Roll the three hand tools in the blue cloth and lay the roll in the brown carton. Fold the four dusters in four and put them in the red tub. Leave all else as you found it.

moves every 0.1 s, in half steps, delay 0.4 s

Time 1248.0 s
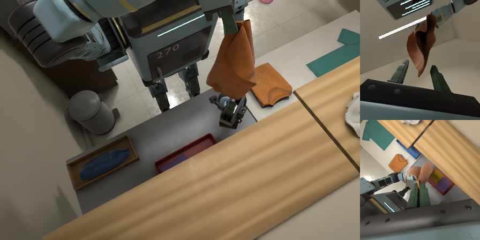C568 R522591338537593495486500401002e435576327 L535651331497400498451503413050e553717407

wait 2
L500500500500500500494
hold
L500500500500500500494
hold
L500500500500500500494
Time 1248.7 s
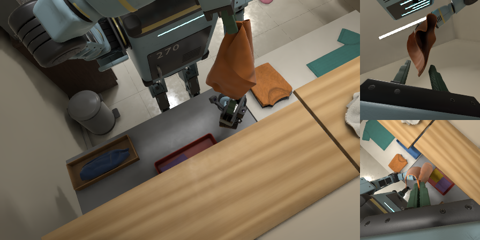C568 R522591338537593495486500401002e435576327 L534651331497400498451503413045e553717407

hold
hold
hold
hold
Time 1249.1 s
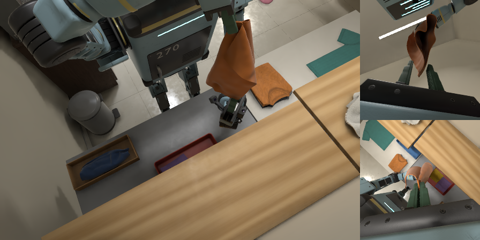C568 R522591338537593495486500401002e435576327 L534651331497400498451503413033e553717407

hold
L500500500500500500494
hold
L500500500500500500494
hold
L500500500500500500494
hold
